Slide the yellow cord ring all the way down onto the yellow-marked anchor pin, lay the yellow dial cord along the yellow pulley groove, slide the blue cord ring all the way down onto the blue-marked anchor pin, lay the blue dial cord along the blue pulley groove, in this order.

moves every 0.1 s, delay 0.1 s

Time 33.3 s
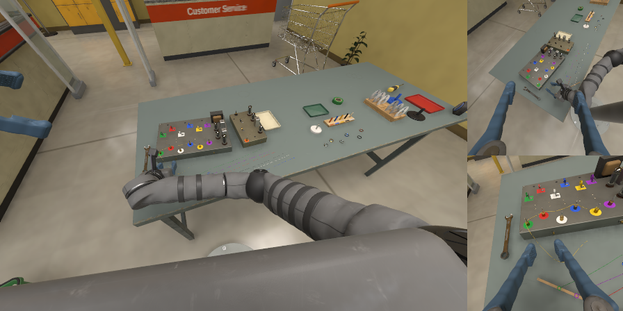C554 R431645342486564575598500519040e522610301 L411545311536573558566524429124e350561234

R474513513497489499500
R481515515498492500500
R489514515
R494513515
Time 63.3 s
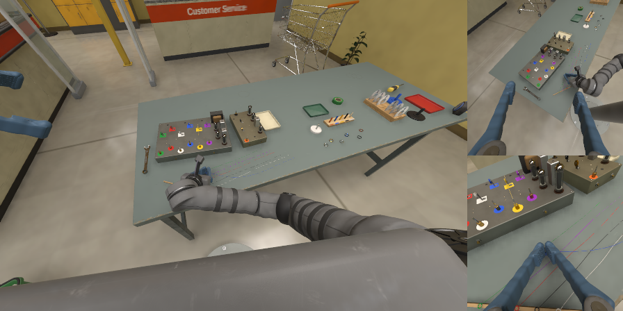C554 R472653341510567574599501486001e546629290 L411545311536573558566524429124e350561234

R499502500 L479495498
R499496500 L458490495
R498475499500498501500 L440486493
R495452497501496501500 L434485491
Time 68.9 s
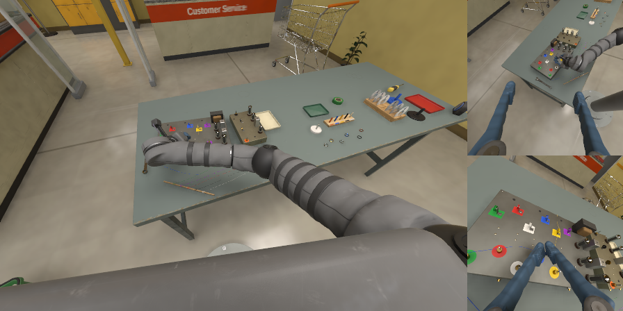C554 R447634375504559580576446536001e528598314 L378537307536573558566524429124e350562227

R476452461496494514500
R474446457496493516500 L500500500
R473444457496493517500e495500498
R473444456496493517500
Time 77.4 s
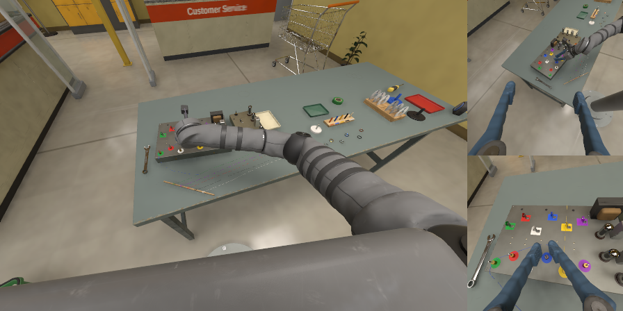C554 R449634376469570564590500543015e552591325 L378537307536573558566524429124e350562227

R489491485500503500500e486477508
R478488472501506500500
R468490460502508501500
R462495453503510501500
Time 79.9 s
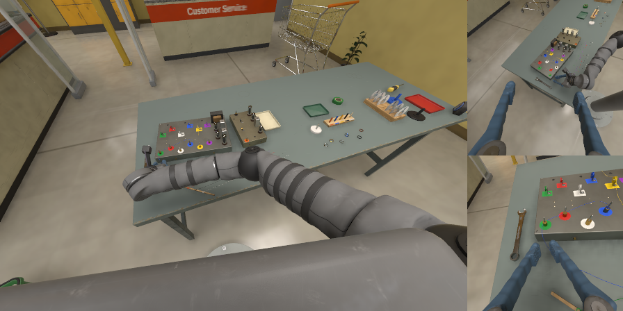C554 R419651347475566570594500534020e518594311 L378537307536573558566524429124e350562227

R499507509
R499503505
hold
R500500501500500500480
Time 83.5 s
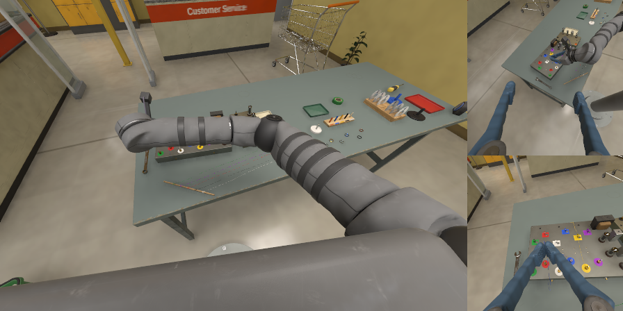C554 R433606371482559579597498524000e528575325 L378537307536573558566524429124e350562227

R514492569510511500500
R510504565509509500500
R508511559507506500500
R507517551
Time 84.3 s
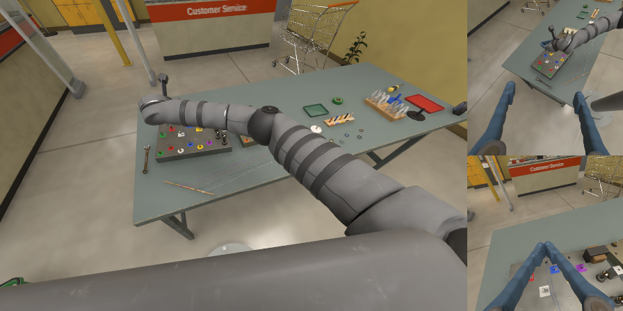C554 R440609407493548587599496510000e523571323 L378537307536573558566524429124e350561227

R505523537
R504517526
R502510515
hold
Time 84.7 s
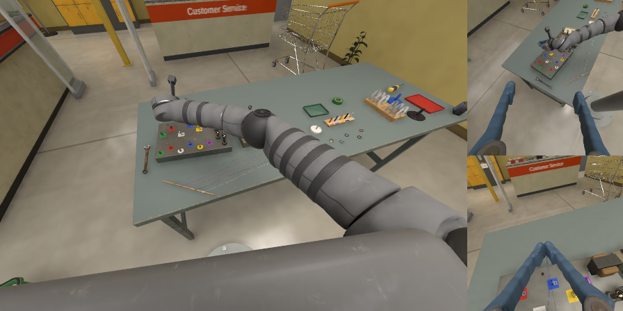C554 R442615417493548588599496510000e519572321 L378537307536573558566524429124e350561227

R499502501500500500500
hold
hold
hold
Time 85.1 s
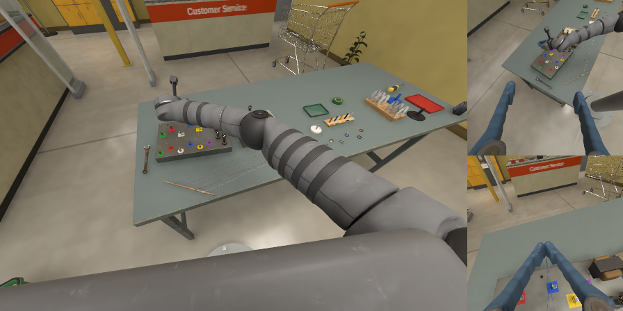C554 R442616418493548588599496510000e518572321 L378537307536573558566524429124e350562227

hold
R500500500
hold
hold
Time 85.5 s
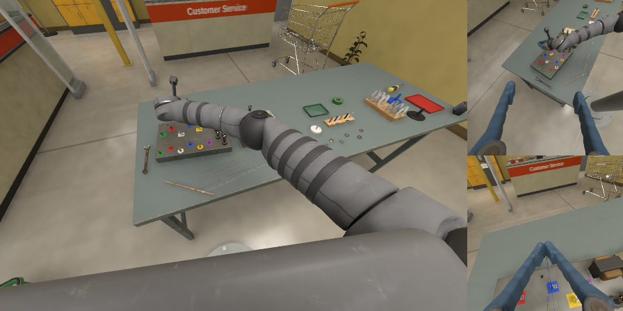C554 R442616418493548588599496510000e518572321 L378537307536573558566524429124e350562227

hold
hold
hold
hold
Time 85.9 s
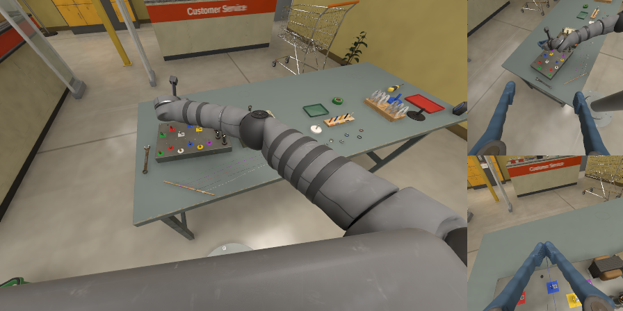C554 R442616418493548588599496510000e518572321 L378537307536573558566524429124e350562227

hold
hold
hold
hold
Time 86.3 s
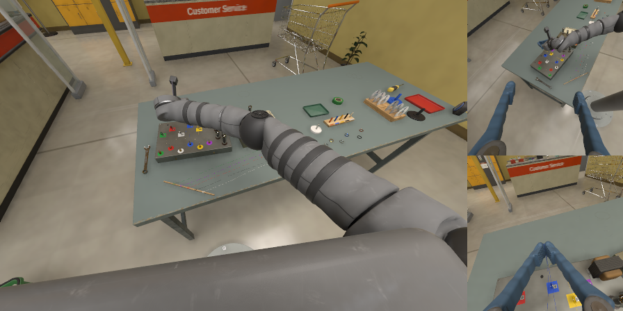C554 R442616418493548588599496510000e518572321 L378537307536573558566524429124e350562227

hold
hold
hold
hold
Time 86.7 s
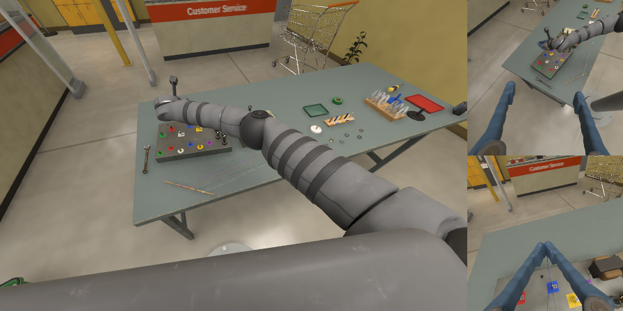C554 R442616418493548588599496510000e518572321 L378537307536573558566524429124e350562227

hold
hold
hold
hold
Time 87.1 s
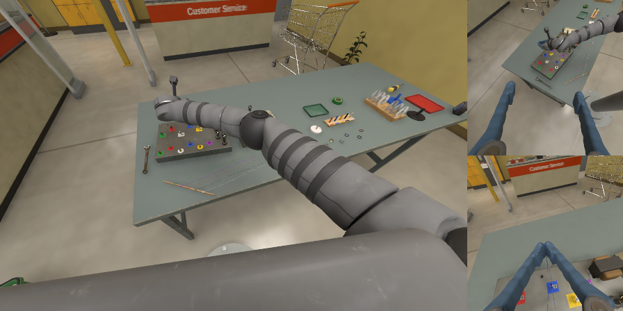C554 R442616418493548588599496510000e518572321 L378537307536573558566524429124e350562227

hold
hold
hold
hold
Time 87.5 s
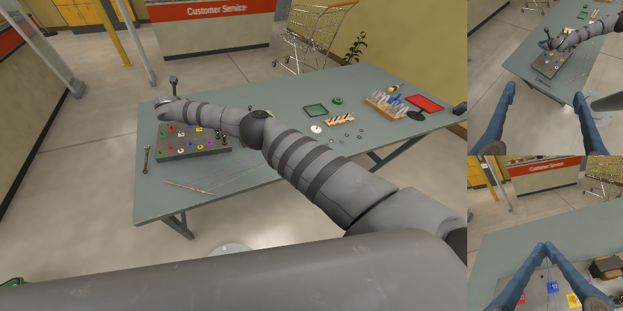C554 R442616418493548588599496510000e518572321 L378537307536573558566524429124e350562227

hold
hold
hold
hold
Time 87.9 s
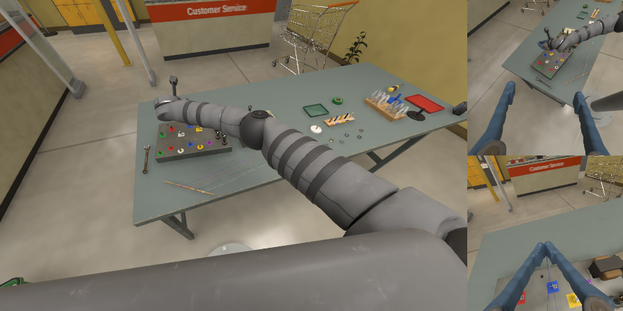C554 R442616418493548588599496510000e518572321 L378537307536573558566524429124e350562227

hold
hold
hold
hold
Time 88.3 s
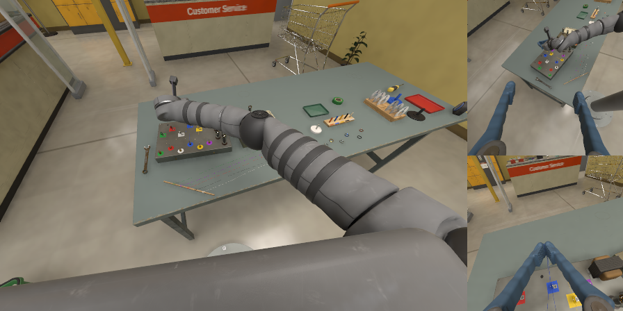C554 R442616418493548588599496510000e518572321 L378537307536573558566524429124e350562227

hold
hold
hold
hold
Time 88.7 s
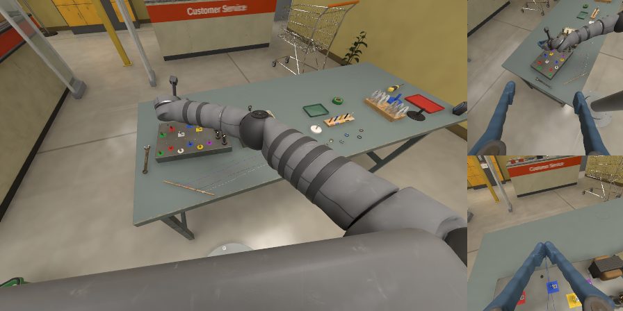C554 R442616418493548588599496510000e518572321 L378537307536573558566524429124e350562227

hold
hold
hold
hold
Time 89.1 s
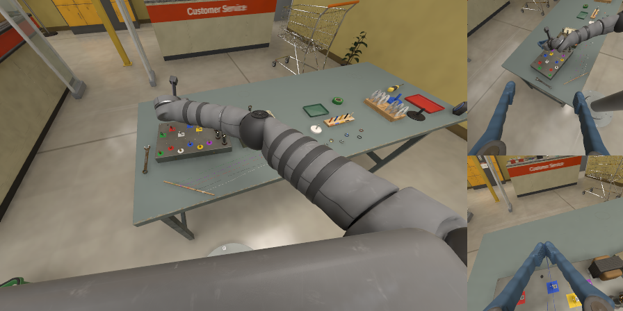C554 R442616418493548588599496510000e518572321 L378537307536573558566524429124e350562227

hold
hold
hold
hold
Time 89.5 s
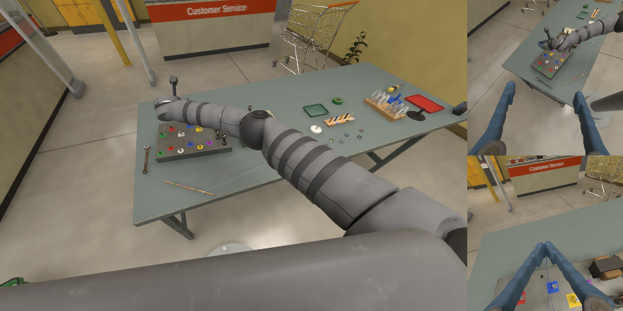C554 R442616418493548588599496510000e518572321 L378537307536573558566524429124e350562227

hold
hold
hold
hold
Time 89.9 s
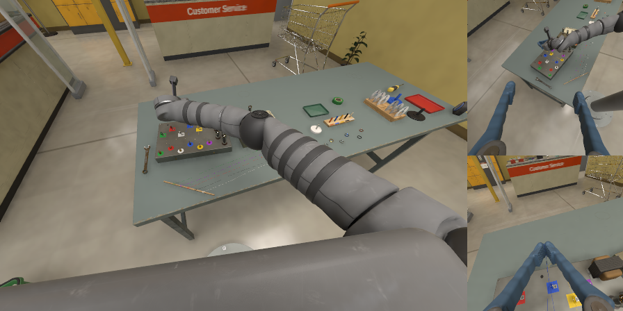C554 R442616418493548588599496510000e518572321 L378537307536573558566524429124e350562227

hold
hold
hold
hold
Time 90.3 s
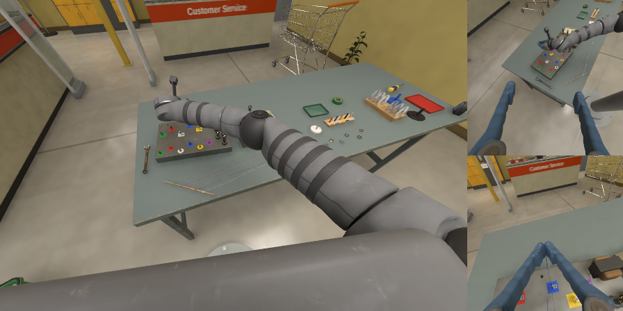C554 R442616418493548588599496510000e518572321 L378537307536573558566524429124e350562227

hold
hold
hold
hold
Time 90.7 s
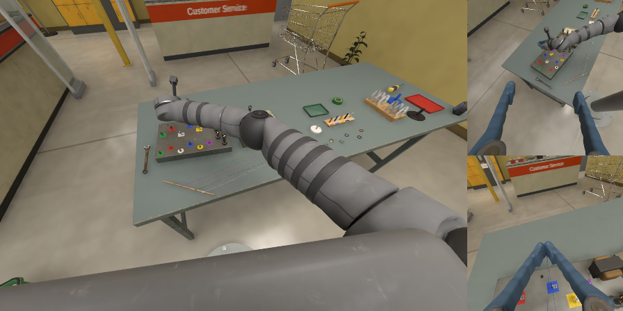C554 R442616418493548588599496510000e518572321 L378537307536573558566524429124e350562227

hold
hold
hold
hold
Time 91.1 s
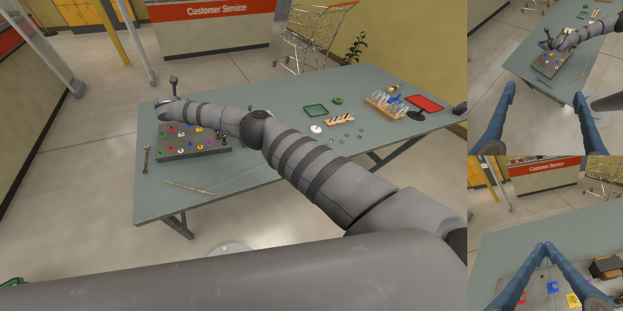C554 R442616418493548588599496510000e518572321 L378537307536573558566524429124e350562227

hold
hold
hold
hold
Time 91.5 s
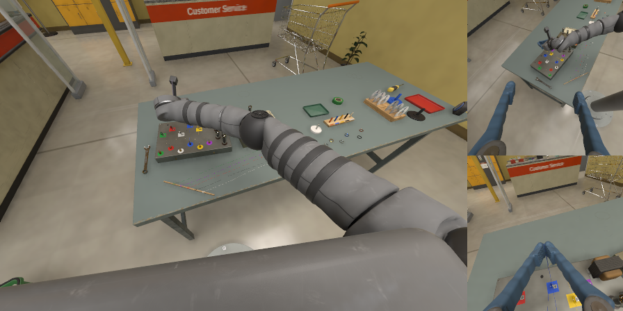C554 R442616418493548588599496510000e518572321 L378537307536573558566524429124e350562227

hold
hold
hold
hold
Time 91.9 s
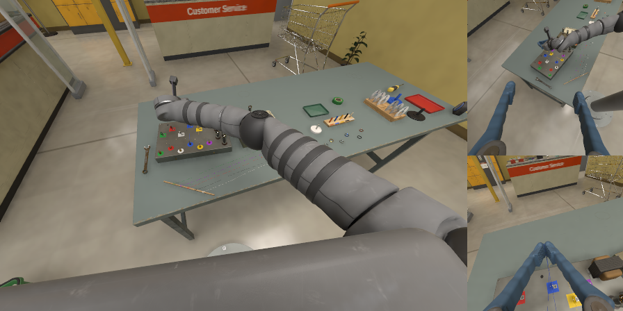C554 R442616418493548588599496510000e518572321 L378537307536573558566524429124e350562227

hold
hold
hold
hold
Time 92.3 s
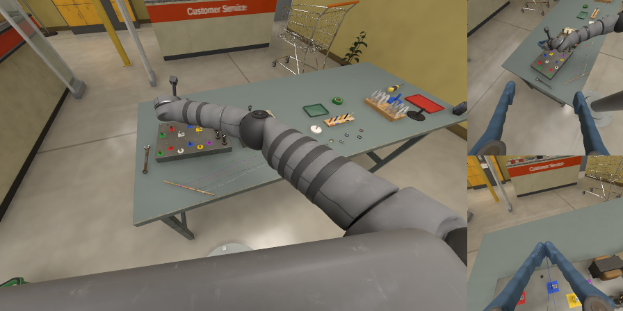C554 R442616418493548588599496510000e518572321 L378537307536573558566524429124e350562227

hold
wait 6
R499503501500495497500
R498506502500490495500
R497508503500487493500
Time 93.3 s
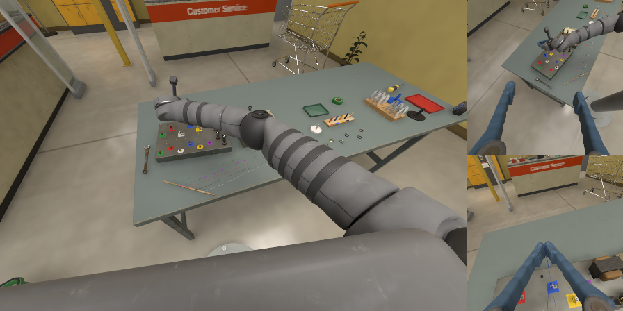C554 R441617418491548587599494514000e520572321 L378537307536573558566524429124e350562227

R497509503500486492500
R496511503500488493500
R497512504500491495500
R498514505
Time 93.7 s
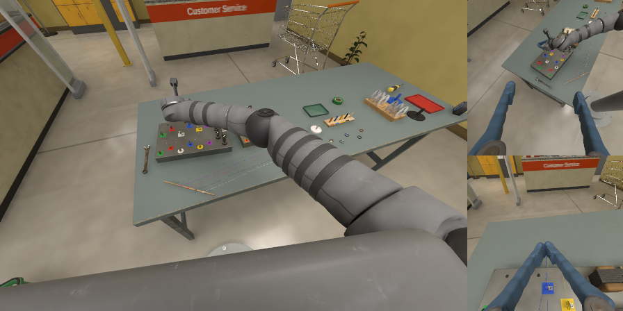C554 R440620419483549586595486527000e523573323 L378537307536573558566524429124e350562227

R499515505500497499500
R499517505
R499518505
R499519505
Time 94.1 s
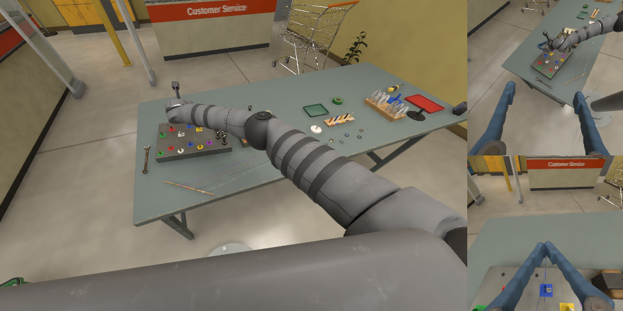C554 R440625421481549585594485529000e521575321 L378537307536573558566524429124e350562227

R499519504500499500500
R499521504500496499500
R499524503500492498500
R498527502499487496500
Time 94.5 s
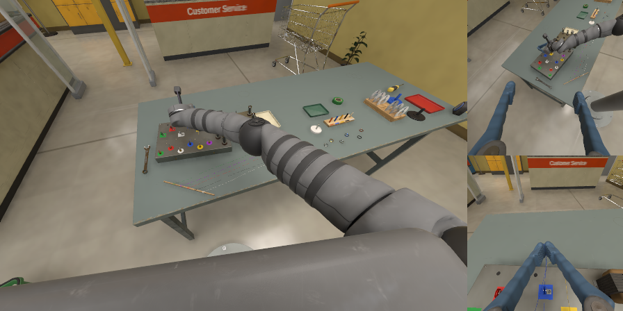C554 R440632422479549584593484532000e518577319 L378537307536573558566524429124e350562227

R499528501500484496500
R499521500500486496500
R499513500500491498500
hold
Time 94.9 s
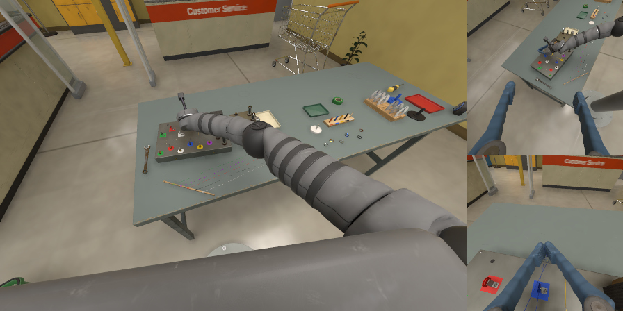C554 R439639423469551581587481545000e521580320 L378537307536573558566524429124e350562227

hold
hold
hold
hold
hold
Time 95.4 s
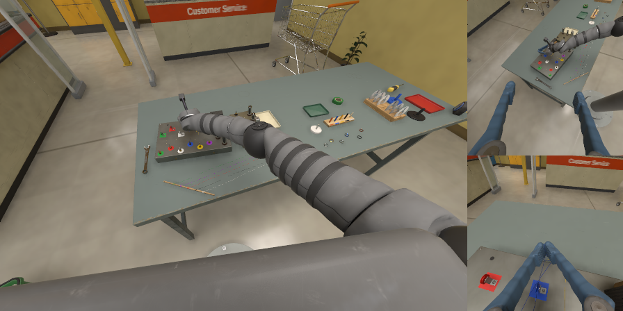C554 R439639423468551580586481547000e521580320 L378537307536573558566524429124e350562227

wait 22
R500500500500500500514
hold
hold
hold
hold
hold
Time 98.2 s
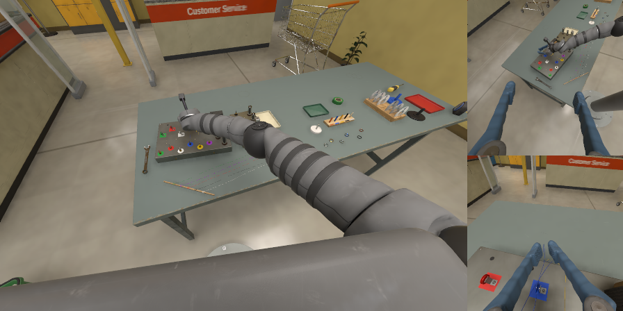C554 R439639423468551580586481547014e521580320 L378537307536573558566524429124e350562227

R500498500
R500490500
R500479498500500500540e512485511
R502471490500500500540
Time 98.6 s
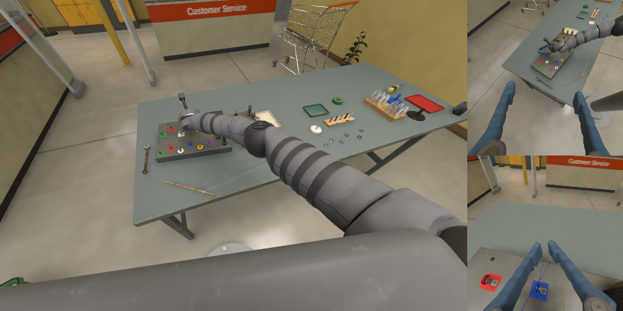C554 R439637423468551580586481547014e522579321 L378537307536573558566524429124e350562227

R504467480500500500540
R508468465499500500540
R510468452499500500533
R512469443
